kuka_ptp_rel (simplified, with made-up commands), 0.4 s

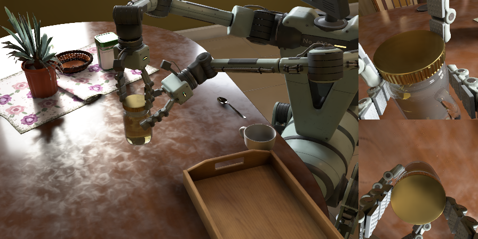R joints 123 58 -107 80 105 -104 -155, 563 -403 137, 0 0 -100, -7 -100 0, 74. L joints 102 -23 -103 75 -144 58 -88, 559 -400 80, 76 -51 -41, -56 -83 0, 79. Torso joints 193. Camera 1549 267 838, -74 -40 -55, -46 89 -3

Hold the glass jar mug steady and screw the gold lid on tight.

R: PTP_REL {A1 1.72, A2 -0.25, A3 -2.50, A4 0.18, A5 0.87, A6 0.92, A7 22.83}
R: GRIP(64.0)
L: PTP_REL {A1 0.03, A2 -0.01, A3 0.03, A4 -0.02, A5 0.05, A6 0.01, A7 -0.05}
L: GRIP(69.2)
